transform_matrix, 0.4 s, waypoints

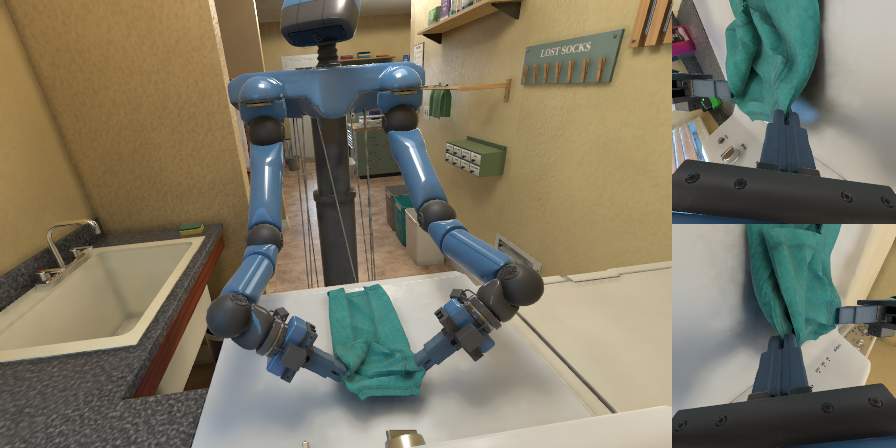R 694 -89 995, 14 79 -60, -32 61 72, 3. L 702 74 996, 7 -80 -60, 37 58 -73, 3. Base. Camera 1113 -103 1478, -91 7 -40, 11 99 -7
right matrix: -0.936 -0.324 0.139 0.694 -0.094 0.609 0.788 -0.089 -0.340 0.724 -0.600 0.995; gripper: 0.003
left matrix: -0.926 0.370 0.074 0.702 0.167 0.578 -0.799 0.074 -0.338 -0.727 -0.597 0.996; gripper: 0.003
base: 0.000 0.000 0.000

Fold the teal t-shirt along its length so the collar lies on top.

right matrix: -0.991 -0.100 0.093 0.708 -0.010 0.731 0.682 -0.089 -0.136 0.675 -0.725 0.977; gripper: 0.001
left matrix: -0.986 0.165 0.031 0.717 0.098 0.713 -0.694 0.072 -0.137 -0.681 -0.719 0.979; gripper: 0.002
